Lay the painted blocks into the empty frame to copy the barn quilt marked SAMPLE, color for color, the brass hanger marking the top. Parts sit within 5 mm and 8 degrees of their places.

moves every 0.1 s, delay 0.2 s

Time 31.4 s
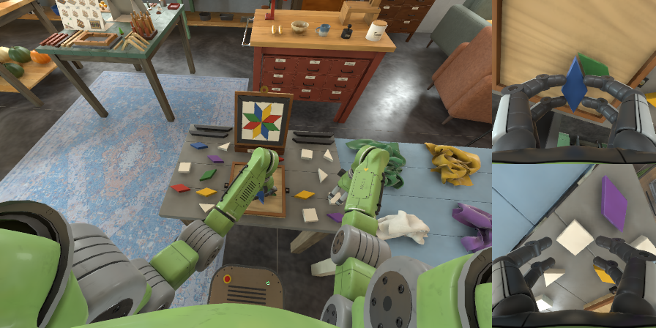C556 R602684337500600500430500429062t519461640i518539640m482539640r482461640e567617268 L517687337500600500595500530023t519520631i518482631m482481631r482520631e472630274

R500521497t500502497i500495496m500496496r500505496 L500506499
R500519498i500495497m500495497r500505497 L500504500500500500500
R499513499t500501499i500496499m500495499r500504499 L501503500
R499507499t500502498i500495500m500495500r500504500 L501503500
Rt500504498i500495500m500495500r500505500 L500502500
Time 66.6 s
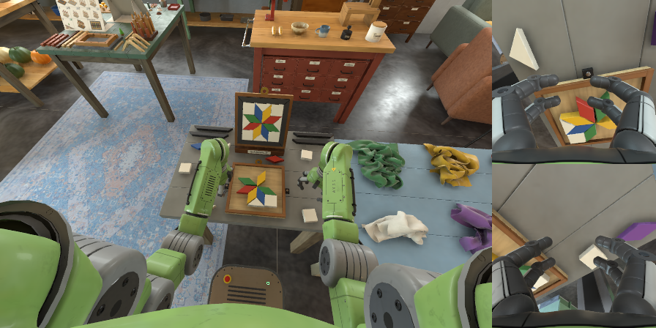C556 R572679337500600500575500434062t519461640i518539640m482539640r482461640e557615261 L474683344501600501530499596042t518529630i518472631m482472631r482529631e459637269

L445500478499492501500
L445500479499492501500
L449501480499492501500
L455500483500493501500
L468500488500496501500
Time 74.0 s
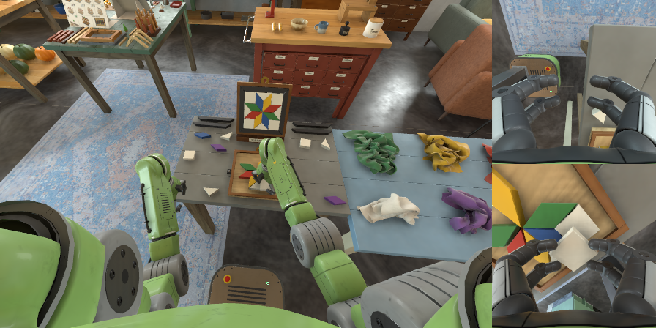C556 R522687349501600499567499426041t519470631i518527631m482527631r482472631e544619274 L431684328500600500508500600042t518529630i518472631m482472631r482529631e453638255

R456501510500503501500
R468500507
R481500504501501501500
R493500501
R498499499
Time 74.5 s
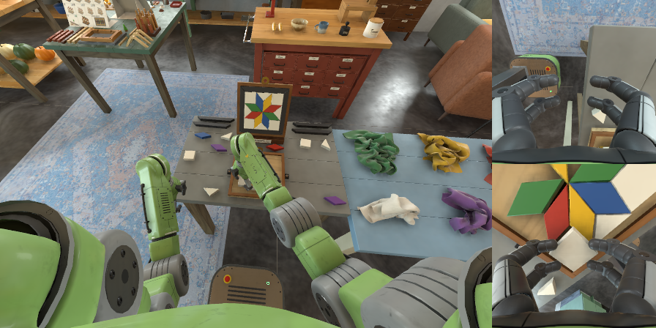C556 R500688353501600499564499423041t519470631i518527631m482527631r482472631e533615284 L431684327500600500508500600042t518529630i518471631m482472631r482529631e453638255

hold
hold
hold
R500503499500499501500
R500507498500498500500
R501508498
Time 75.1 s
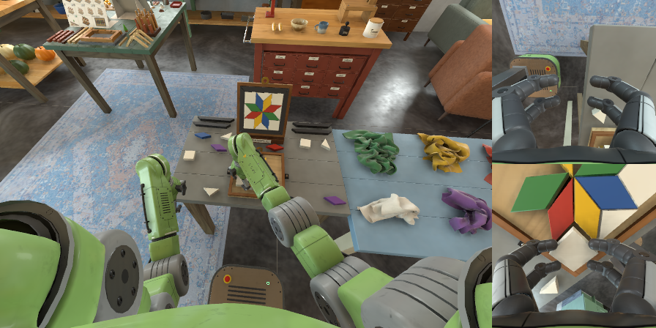C556 R498688354500600500564500423041t519470631i518527631m482527631r482472631e531615285 L431684327500600500508500600042t518529630i518472631m482472631r482529631e453638255

R502506499
R502505500
R503504501
Ri500490497m500489495r500510497
R502501500
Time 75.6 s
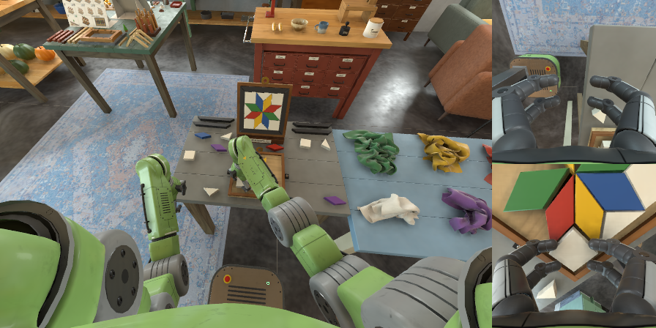C556 R498692354500600500565500424041t519470631i518527631m482527631r482472631e531616285 L431684327500600500508500600042t518529630i518472631m482472631r482529631e453638255

hold
hold
R501499499
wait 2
Rt500504499i500495499m500494498r500505499 L503500500
Rt500500499i500499500m500499500r500501500 L506500502
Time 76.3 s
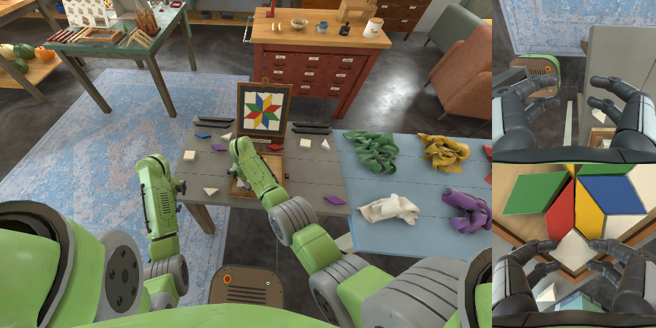C556 R499693354500600500565500424041t519470631i518527631m482527631r482472631e532616286 L431684327500600500508500600042t518529630i518472631m482472631r482529631e453638255

R501496499t500499500i500501500m500501500r500499500 L510500505
R502491499t500498500i500502500m500502500r500498500 L514501507
R509484501500502500500t500497500i500503500m500503500r500497500 L516502508
R520480503500505500500i500504500m500504500r500497500 L516501508
R537481507500509500500t500499500 L516500508
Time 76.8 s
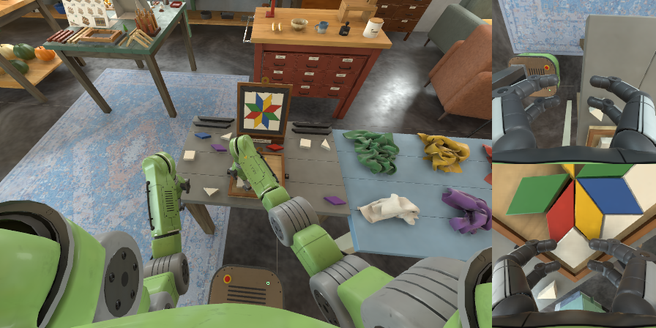C556 R499691354500600500565500424044t519469631i518529631m482528631r482471631e532616285 L435685330500600500508500600042t518529630i518471631m482472631r482529631e453638256

R553487510500513500500 L517501508
R561493512500515500500t500501500 L516502508
R562498512499516500500r500500499 L516502508
R561499513499516500500m500500499 L516501508
R561500512500516499500 L516501509
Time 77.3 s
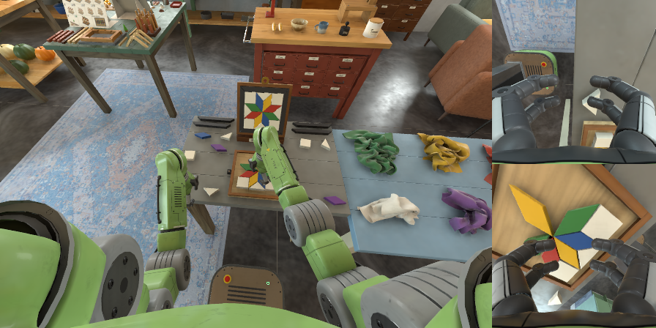C556 R522684360499600500548501412048t519468631i518532631m482532631r482468631e541615284 L443686335500600500508500600042t518529630i518471631m482472631r482529631e453638260

R561499512500516499500 L515502508
R560500512500515499500 L515501508
R560499512500515499500 L516501508
R561499512501515499500e524491516 L516501508
R561499512501516499500 L515502508
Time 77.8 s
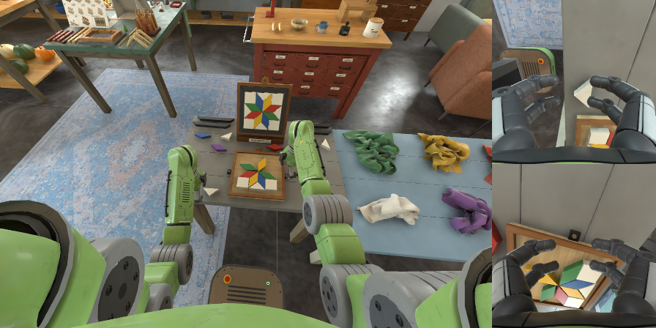C556 R554684367499600499522499402048t519468631i518532631m482531630r482469630e552614289 L451687340500600500508500600042t518529630i518471631m482472631r482529631e454638263

R560499512500516499500 L515501508
R555499511500514500500 L514501507
R548499510501512500500 L512501506
R534499506501509499500 L509501504
R520498503501506499500 L505500502
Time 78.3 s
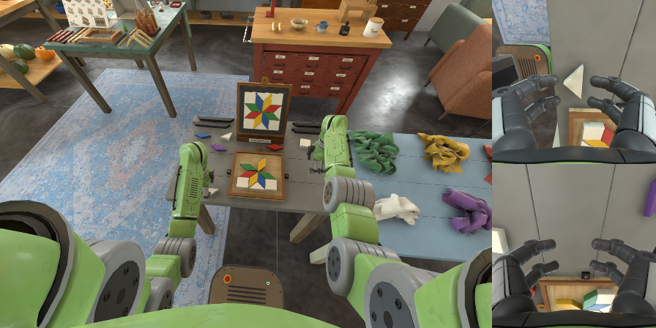C556 R584684373499600499495499400048t519468631i518532631m482531630r482468630e566609298 L459688344500600500508500600042t518529630i518471631m482472631r482529631e455638268

R509498501
L500499499
R500499499500500499500
hold
hold
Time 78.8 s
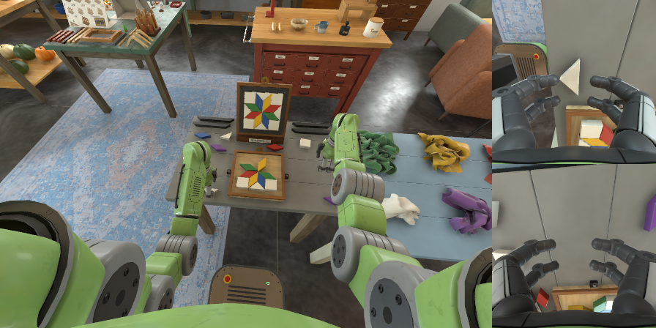C556 R592684375499600500487500401048t519468631i518532631m482531630r482468630e571606302 L461688345500600500508500600042t518529630i518472631m482472631r482529631e456638269

hold
R499499498
hold
hold
hold
hold
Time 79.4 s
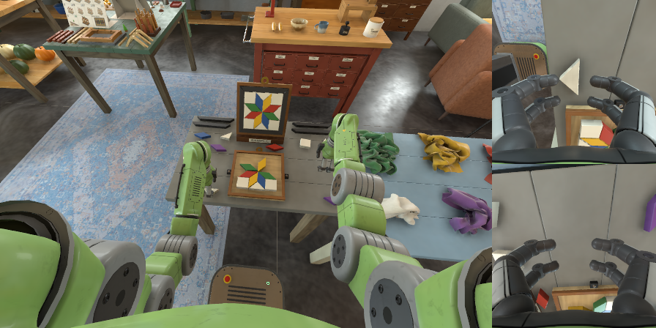C556 R592684375500600500487500401048t519468631i518532631m482531630r482468630e571606302 L461688345500600500508500600042t518529630i518472631m482472631r482529631e456638269

hold
R499499499
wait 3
L499507499t500493500i500505500m500506499r500495499
L500514499
L499518499500499500500i500505500r500495500
L500517499i500505500m500505500r500495500
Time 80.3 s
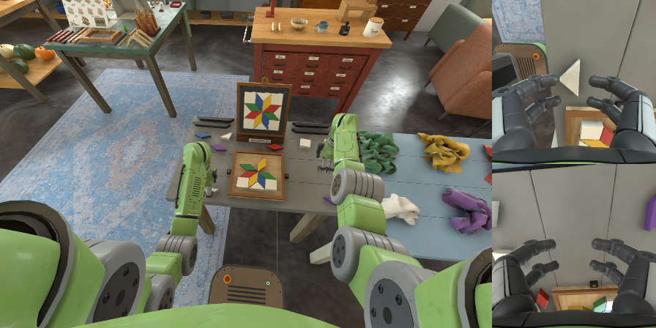C556 R592684375500600500487500401048t519468631i518532631m482531630r482468630e571606302 L461691345500600500508500600036t518525631i518474631m482474631r482527631e456638269

L499513499i500505500m500505500r500495500
L499508499t500499500i500505500m500505500r500495500
Lt500498500i500505500m500505500r500495500
Lt500497500i500505500m500505500r500495500
L500499499t500496500i500505500m500505500r500495500
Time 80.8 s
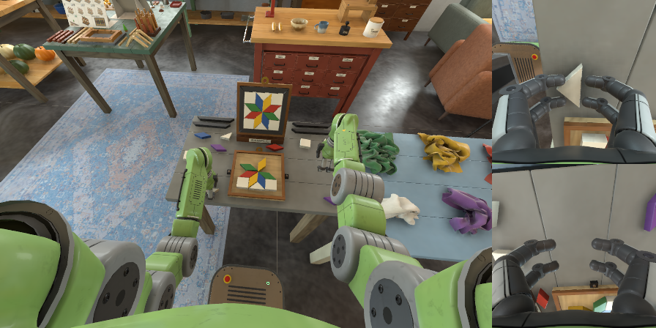C556 R592684375500600500487500401048t519468631i518532631m482531630r482468630e571606302 L461697345500600500507500600025t518521631i518481631m482482630r482519630e456640268

Lt500496500i500505500m500502500r500498500
Lt500496500i500500499m500499500r500500499
Lt500499499i500504498m500504498r500496498
Lt500497498i500507496m500507497r500493497
Lt500496497i500511495m500510495r500491496
